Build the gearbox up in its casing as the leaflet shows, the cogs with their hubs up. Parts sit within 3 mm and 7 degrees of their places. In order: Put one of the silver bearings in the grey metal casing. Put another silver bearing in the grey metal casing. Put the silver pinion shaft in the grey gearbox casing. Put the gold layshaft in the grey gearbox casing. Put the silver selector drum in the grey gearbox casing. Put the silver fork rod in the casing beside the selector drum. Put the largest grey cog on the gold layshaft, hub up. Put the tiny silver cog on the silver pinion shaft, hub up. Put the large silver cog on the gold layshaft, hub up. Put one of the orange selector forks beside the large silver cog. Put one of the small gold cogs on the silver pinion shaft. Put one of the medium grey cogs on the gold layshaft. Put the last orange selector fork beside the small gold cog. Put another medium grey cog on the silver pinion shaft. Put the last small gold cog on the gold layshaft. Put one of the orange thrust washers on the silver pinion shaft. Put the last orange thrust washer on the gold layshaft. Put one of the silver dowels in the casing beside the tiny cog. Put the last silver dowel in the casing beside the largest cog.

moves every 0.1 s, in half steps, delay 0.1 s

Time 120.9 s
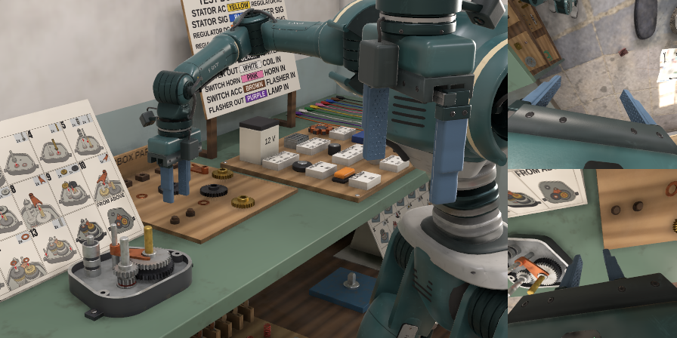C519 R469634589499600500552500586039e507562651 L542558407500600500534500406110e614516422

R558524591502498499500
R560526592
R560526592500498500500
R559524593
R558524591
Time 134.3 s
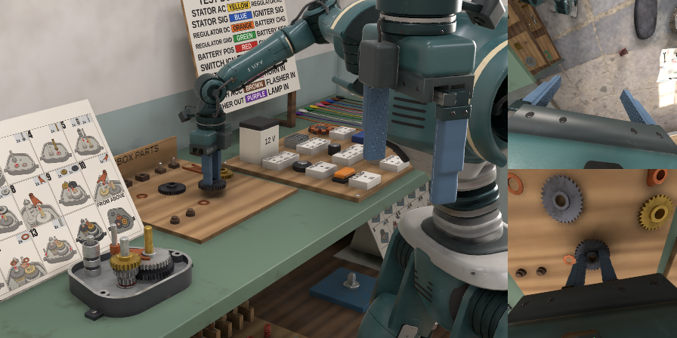C519 R481648649500600500547500588024e544559668 L542558407500600500534500406110e614516422

R479474399500482500500
R478474395500480500500
R478474395498480501500
R477474393498480501500
R479474392500480500500
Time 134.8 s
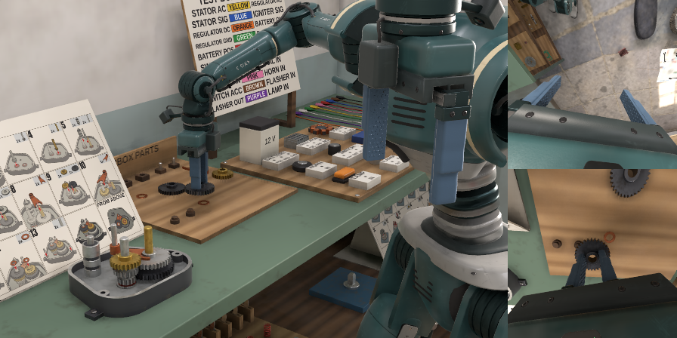C519 R476642626500600501533499594024e531561665 L542558407500600500534500406110e614516422

R479474394499482498500e421504463
R478474397499482498500e421498454
R476472396500480500500
R478474397500480500500
R479474394498480501500
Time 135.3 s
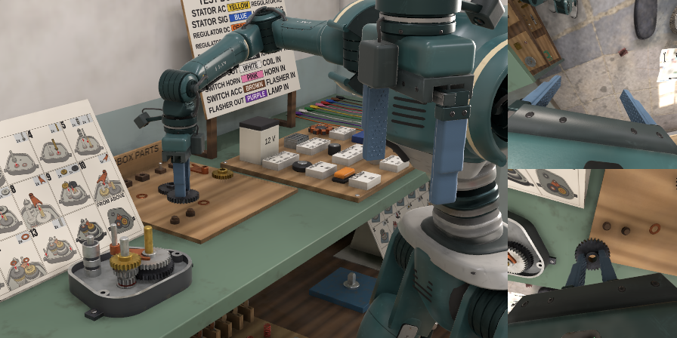C519 R469634594501600501513499599024e510562653 L542558407500600500534500406110e614516422

R479474394498480501500
R478474395498480501500
R477472393498480501500e438488415
R478474397500480500500
R480478407501482502500
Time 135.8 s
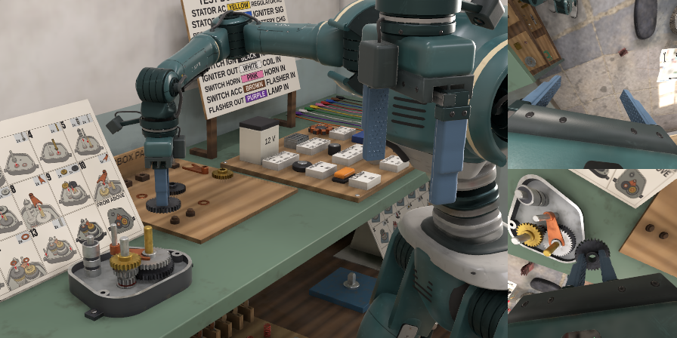C519 R463627566501600500494500600024e492561633 L542558407500600500534500406110e614516422

R485484424498486501500
R490494448498490501500
R495506472500494500500
R497514486
R498512494
